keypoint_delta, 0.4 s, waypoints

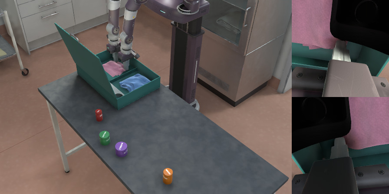R -196 1295 1826, 3 100 -5, -77 -1 -63, 0. L -127 1294 1739, -5 100 3, 78 3 63, 0. Base. Camera 1317, 0 66 75, 100 0 0

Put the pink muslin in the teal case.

R497502498512500508490499490 L498504499512500508490499491 B500500500
